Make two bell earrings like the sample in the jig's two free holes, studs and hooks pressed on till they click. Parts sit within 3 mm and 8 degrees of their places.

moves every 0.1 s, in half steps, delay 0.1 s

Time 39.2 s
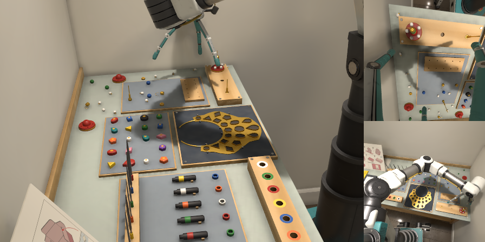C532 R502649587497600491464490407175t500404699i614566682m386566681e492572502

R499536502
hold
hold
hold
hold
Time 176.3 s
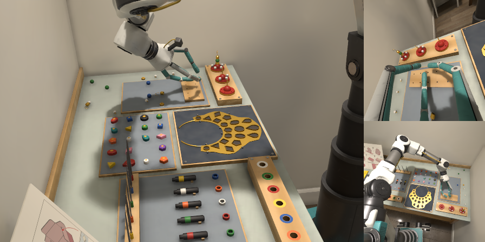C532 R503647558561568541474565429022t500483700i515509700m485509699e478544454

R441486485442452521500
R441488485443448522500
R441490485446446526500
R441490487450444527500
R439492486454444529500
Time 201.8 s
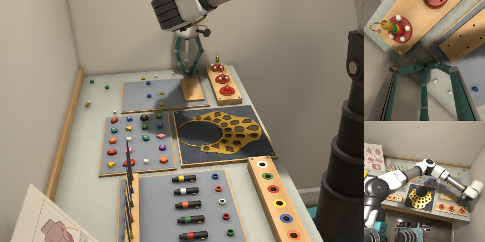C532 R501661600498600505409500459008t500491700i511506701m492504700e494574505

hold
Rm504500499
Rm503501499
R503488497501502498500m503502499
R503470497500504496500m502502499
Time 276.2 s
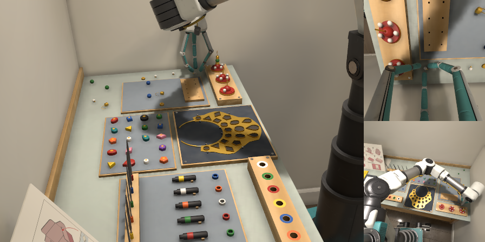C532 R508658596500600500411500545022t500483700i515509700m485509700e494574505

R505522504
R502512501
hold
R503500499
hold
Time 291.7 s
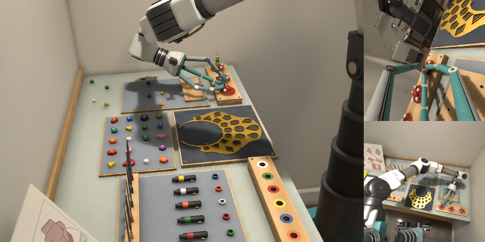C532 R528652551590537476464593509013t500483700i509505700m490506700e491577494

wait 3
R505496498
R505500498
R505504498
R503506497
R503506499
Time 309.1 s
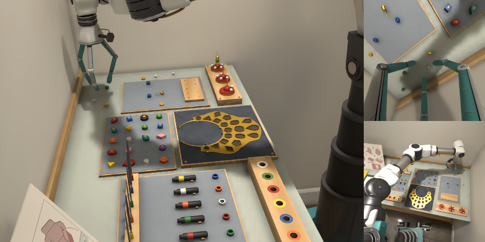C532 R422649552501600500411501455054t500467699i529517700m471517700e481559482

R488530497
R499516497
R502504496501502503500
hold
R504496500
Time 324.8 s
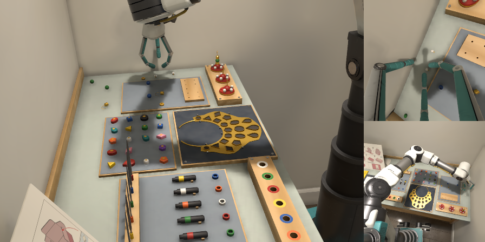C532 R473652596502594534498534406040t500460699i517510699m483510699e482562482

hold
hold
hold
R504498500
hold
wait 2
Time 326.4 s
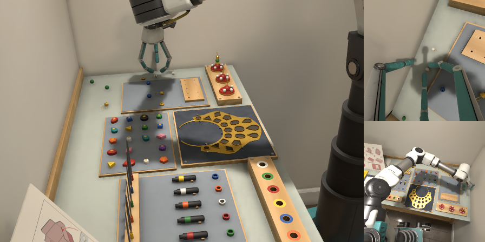C532 R471657596501594534499534406040t500460699i517510699m483510699e483563484

R496522498
hold
hold
R503500499
hold
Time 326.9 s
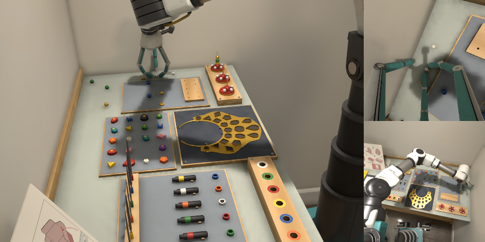C532 R470661596501594534499534406040t500460699i517510699m483510699e483565484

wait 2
Ri498499501m502499501
hold
Ri498499501m502499501
Ri497499500m503499500
Ri497498500m503499500
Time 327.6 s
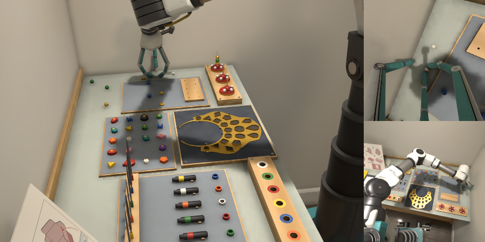C532 R470661596501594534499534406037t500460699i515509700m485508700e483565484

Ri497498500m503498500
Ri497498500m503498500
Ri496498499m504498499
Ri496498499m504498499
hold
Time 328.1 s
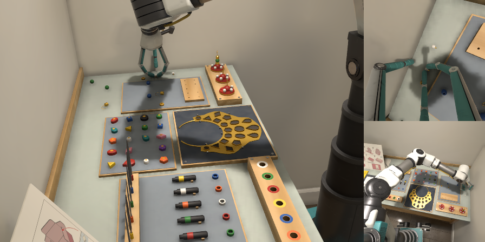C532 R470661597501594534499534406029t500460699i510505700m491506700e483565484

Ri497498500m503498500
Ri497499500m504498499
hold
Ri496500499m505499498
R503486497499502502500i495500499
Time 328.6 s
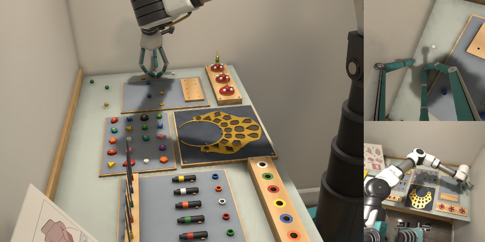C532 R470661597501594534499534406026t500460699i509505700m493504699e483565484

R503466497499506502500i494500498
R510454487497524501500i494500498m504501499
R521454470495548502500
R533464455493572501500i502499501m498500501
R541478448493586501500m498500501e493484484
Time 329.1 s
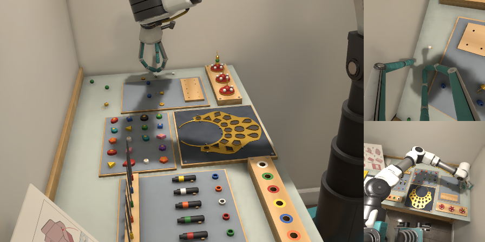C532 R473654591508595530472531409024t500460699i506505700m494504699e481560482

R531486461496568500500
hold
hold
hold
hold
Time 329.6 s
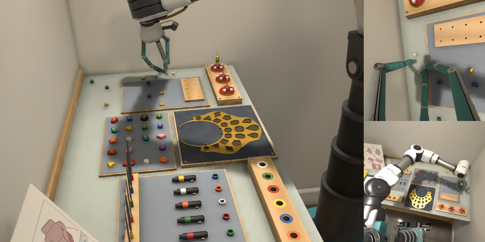C532 R477653588515595526452530418025t500460699i507504700m493504700e481559480

Rt500504500i502501499m498501499
Rt500502501
Rt500507499m498501499
Rt500507499i503502500m497502500
Rt500507499m496502500
Rt500507499i503502500m496502501
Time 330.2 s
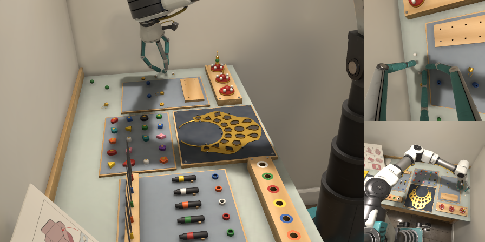C532 R477653588515595526452530418025t500470699i511507699m488507699e481559481

Rt500507499i503502500m496502501
Rt500507498i504502500m496502500
Rt500506498i504502500m496502500
Rt500506498
Rt500506498i502501500
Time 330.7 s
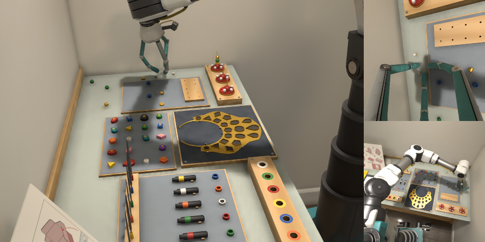C532 R477653588515595526452530418026t500480696i516509699m483509699e481559481

Rt500506498
Rt500506498
Rt500506498
Rt500502501
Rt500506498
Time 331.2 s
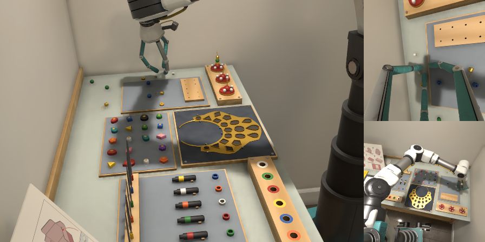C532 R477653588515595526452530418021t500489694i517510699m483510699e481559481

Rt500506497
Rt500506497
Rt500506497
Rt500506497
Rt500506497
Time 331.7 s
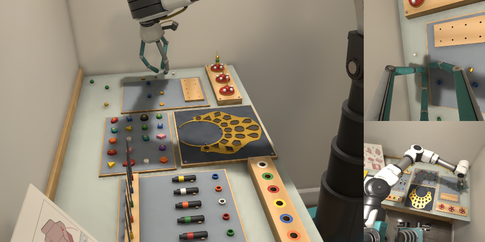C532 R477653588515595526452530418014t500501688i517510699m483510699e481559481

Rt500506497
Rt500506497
Rt500506497
Rt500506497
Rt500506497
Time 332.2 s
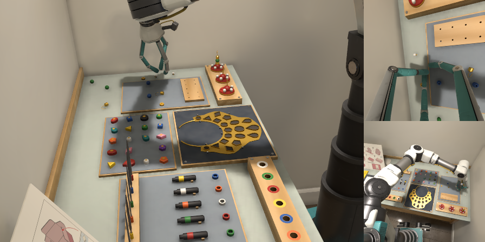C532 R477653588515595526452530418020t500510684i517510699m483510699e481559481

Rt500505496
Rt500505496
R503496499t500518488
R500488504496494500500
R498478514490486503500t500515490
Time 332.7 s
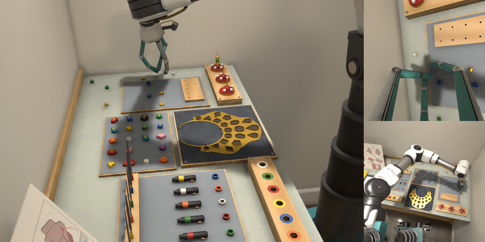C532 R477652588514596525453529417034t500531670i517510699m483510699e481559481

R494478530483472506500t500513491e516522552
R492486542475460509500t500513492e528536579
R490496546472456510500t500512492
R491504544474458511500t500511492
R494514530481468510500
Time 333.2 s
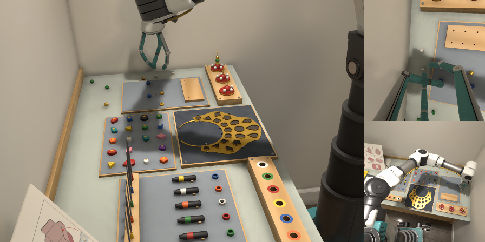C532 R474651595506599513473514405047t500550657i517510699m483510699e486564495

R498524516
R500520504496490505500
hold
hold
hold
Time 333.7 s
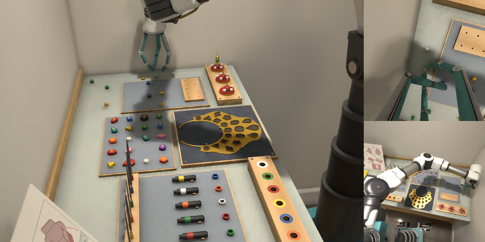C532 R473655597502600508482509402049t500553654i517510699m483510699e489566501

R503498499
hold
Ri498499500m502499500
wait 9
R496504498
R490510498
R487522499
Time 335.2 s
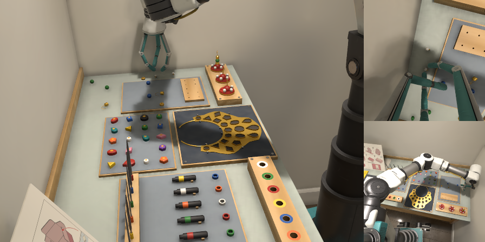C532 R472656597502600509481509402046t500553654i515509699m485509699e489566501

R487526499
R492526499
R496522498
hold
hold
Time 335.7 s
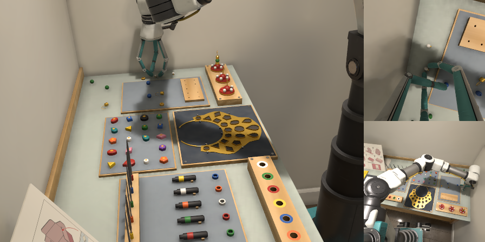C532 R470661597502600508482509402046t500553654i515509699m485509699e490568502

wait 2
Ri498499501m502499501
hold
Ri498499501m502499501
Ri497498500m503498500
Ri497498500m504498500
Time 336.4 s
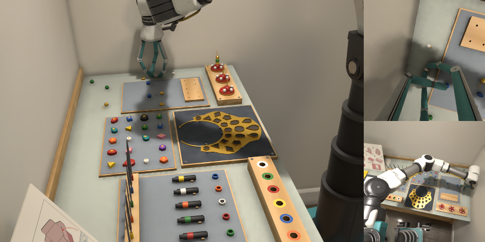C532 R470661597502600509482509402042t500553654i513507700m487507700e490568502

Ri496498500m504498500
Ri496498500m504498500
Ri497498499m503499499
Ri495497498m504498498
Ri494498498m505498498
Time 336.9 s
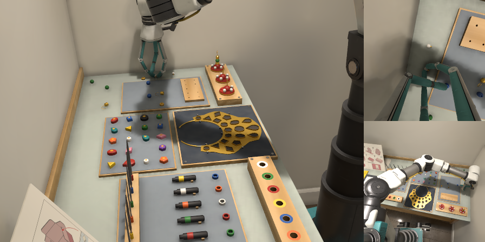C532 R470661597501600509482509402036t500553654i510504700m491504700e490568502

Ri494499498m506499498
Ri494500498
Ri493501498m507501498
hold
R503486497500502500500
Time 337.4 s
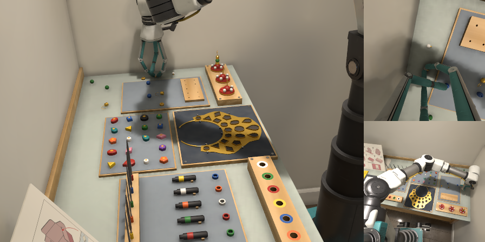C532 R470661597502600509482509402036t500553654i509505700m491505700e490568502

R504466495500506500500
R514452482500522500500
R532454459500544500500
R547466437500566500500e470480436
R557478424500582500500e471482428
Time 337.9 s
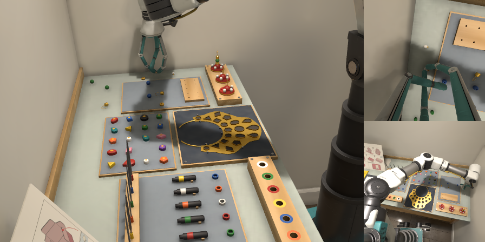C532 R474655592503600508463509408036t500553654i509505700m491505700e486564496

R559490425500582500500
R555502429498574499500
R544518445499556497500
R527532466499534497500
R513534484
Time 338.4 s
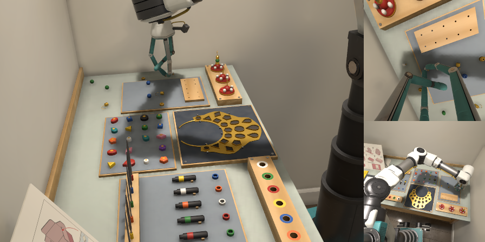C532 R483655580506600506426509433036t500553654i509505700m491505700e483562485

R504522495500506500500
R503508499
hold
hold
Ri502501499m498501499
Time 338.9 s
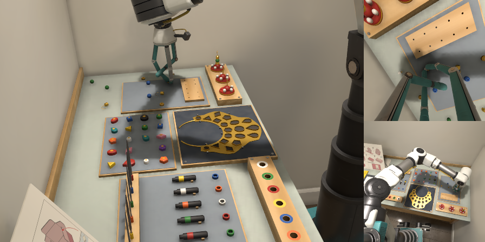C532 R484659579507600506423509437036t500553654i509505700m491505700e483563485

hold
Ri502501499m498501499
Ri503502500m497502500
Ri504502501m496503501
hold
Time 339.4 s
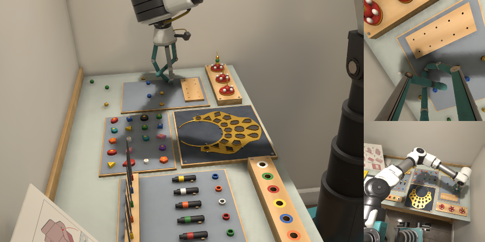C532 R484659579507600506423509437043t500553654i513508699m487508699e483563485

hold
Ri501501500m499500500
hold
Ri501500500
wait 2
R504474502500496500500
R506452507502486501500
R511444532504460502500
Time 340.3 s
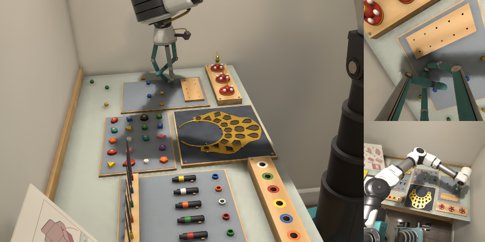C532 R485655580506600506426509434046t500553654i515509700m485509700e483562485

R516452556506432500500
R522468578507410499500e517522544
R524480585509398495500e522530548
R522490583510404496500
R520500573510418496500
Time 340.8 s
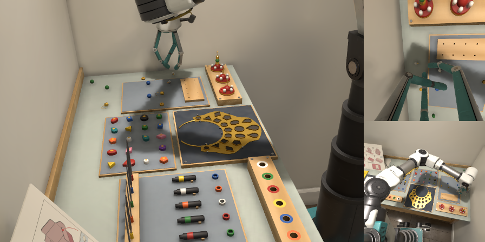C532 R488650595502599514478514404046t500553654i515509700m485509700e485565493

R516518552508442497500
R511530531505464498500
R504528510
hold
hold
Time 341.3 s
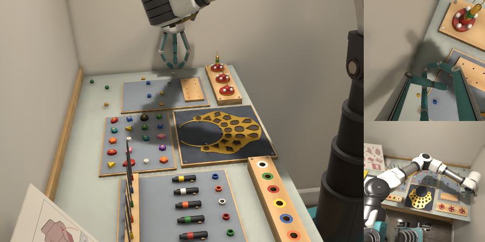C532 R489655601500599517498517401046t500553654i515509700m485509700e488569498

hold
hold
R496504498
R493512497
R488522497
R488528497
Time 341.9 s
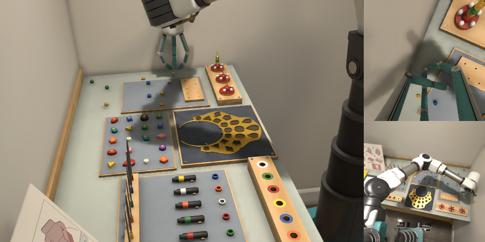C532 R487657601500598517498517402046t500553654i515509700m485509700e489569497

R490526498
R496522498
hold
hold
hold
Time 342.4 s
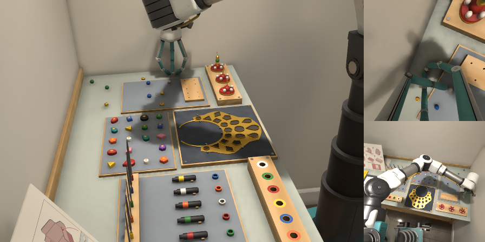C532 R486661601500598517498517402046t500553654i515509700m485509700e489570498

hold
Ri498499501m502499501
hold
Ri497499500m503498500
Ri496498500m503498500
Rm503498500
Ri496498500m504498500
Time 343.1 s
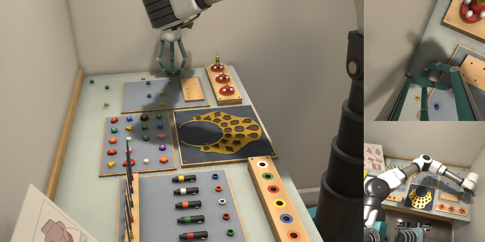C532 R486661601500598517498517402040t500553654i511507700m489507700e489570498

Ri497498499m504498499
Ri496498499m505497499
Ri495497498m506497498
Ri494498498
Rm505499498
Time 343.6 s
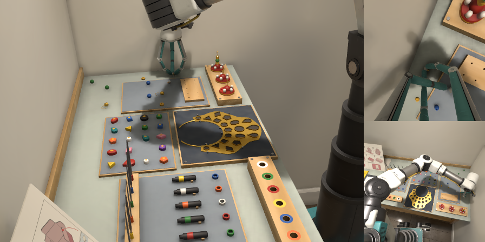C532 R486661601500598517498517402036t500553654i510504700m491504700e489570498

Ri493500498m506501498
Ri493501498
hold
R502486496500502500500
R500464496500506500500
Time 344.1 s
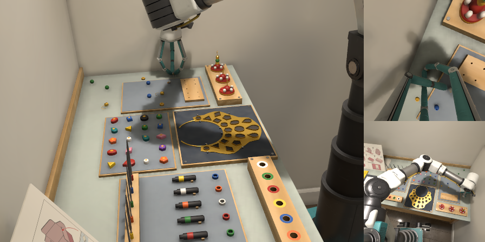C532 R486661601500599517498517402036t500553654i509506700m491505700e489570498

R494448478500522500500
R482446449497546501500e474468459
R472458421496570500500e469464440
R465472406496590500500e470464431
R463484401498598499500
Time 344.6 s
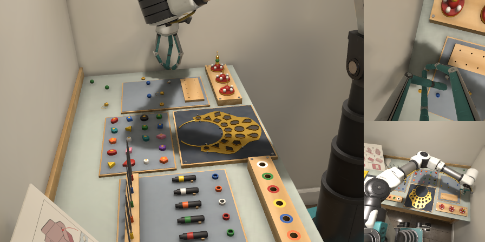C532 R482653591505599515466515407036t500553654i509506700m491505700e484564489

R463492401501602498500
R465502406502594496500
R468512414502582496500
R477526434502560496500
R488538461501538498500
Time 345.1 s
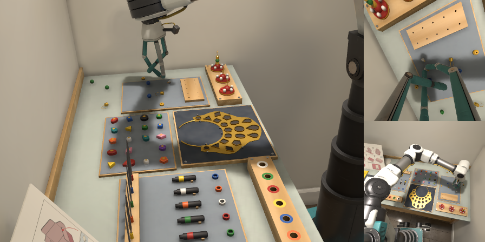C532 R476653573514599510421517441036t500553654i509506700m491505700e480558477

R497536481
R500524494500508500500
hold
hold
hold
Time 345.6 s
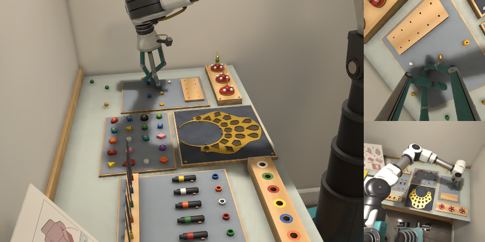C532 R475659570516598509414518452036t500553654i509506700m491505700e480559477

hold
Ri502501499m498501499
hold
Ri502501499m498501499
Ri503502500m497502500
Ri504502501m496503501
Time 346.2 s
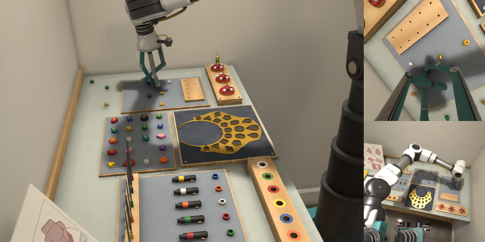C532 R475659570516598509414518452042t500553654i512508699m487507699e480559477

hold
Ri502501500
hold
hold
R503480499
R503464499
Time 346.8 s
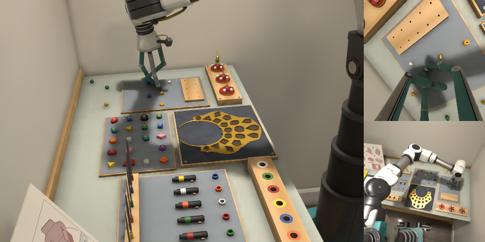C532 R475659570516598509414518452046t500553654i515509699m485509700e480559477

R503452499
R503454497
R503466499
hold
R503492499
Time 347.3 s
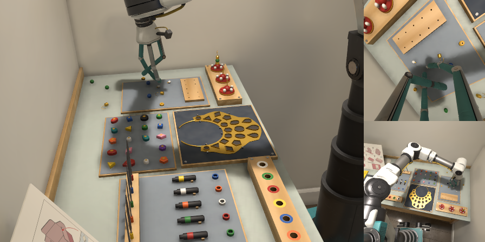C532 R475652570515598509414518452046t500553654i515509699m485509700e480556476

hold
hold
Rt500496505i502501500m497501500
hold
Rt500496505
Rt500496505
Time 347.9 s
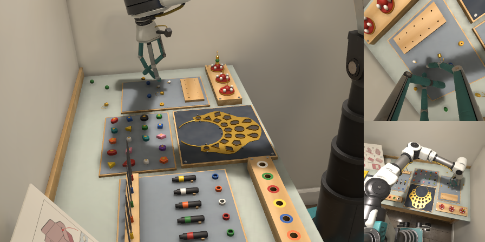C532 R475652570516598509414518452046t500548660i517510699m483510700e480556476

Rt500496505
Rt500496505
Rt500496505
Rt500496505
Rt500495504
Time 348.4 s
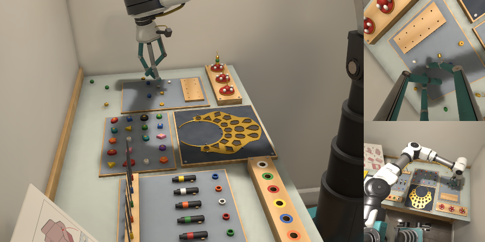C532 R475652570516598509414518452042t500542668i517510699m482510700e480556476

Rt500495504
Rt500495504
Rt500495504
Rt500495504
Rt500495504
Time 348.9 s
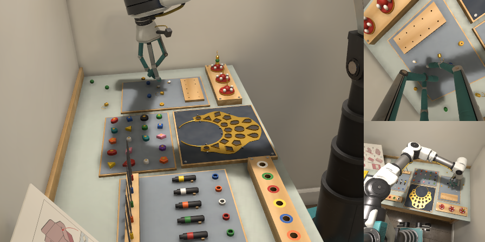C532 R475652570516598509414518452036t500533676i517510699m482510700e480556476

Rt500495504
Rt500495504
Rt500495504
Rt500495504
Rt500495504
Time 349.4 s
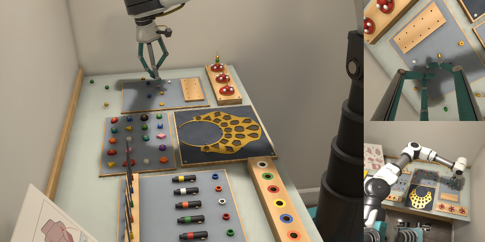C532 R475652570516598509414518452030t500524683i517510699m482510700e480556476

Rt500495504
Rt500494503
Rt500494503
Rt500494503
Rt500494503
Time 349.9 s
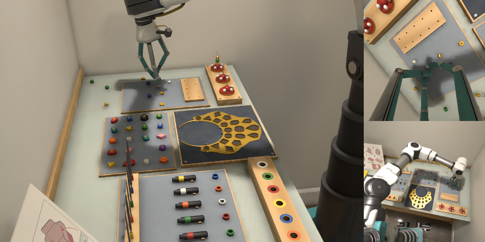C532 R475652570516598509414518452024t500516688i517510699m482510700e480556476

Rt500494503
Rt500494503
Rt500494503
Rt500494503
Rt500497502
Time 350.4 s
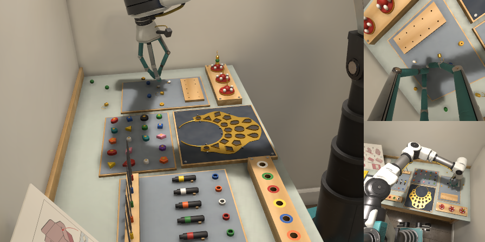C532 R475652570516598509414518452017t500505693i517510699m482510700e480556476

Rt500494503
Rt500494503
Rt500494502
Rt500494502
Rt500494502
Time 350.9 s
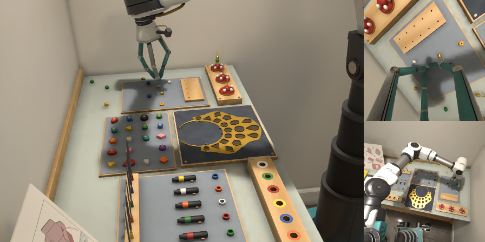C532 R475652570516598509414518452016t500496697i517510699m482510700e480556476

Rt500495502
Rt500495501
hold
Rt500496500
Rt500496500
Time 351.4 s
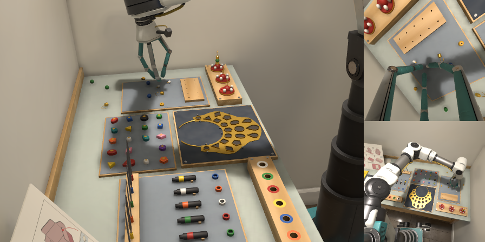C532 R475652570516598509414518452022t500488699i517510699m482510700e480556476

Rt500496501
Rt500495501
hold
Rt500498500
R506496496498500504500
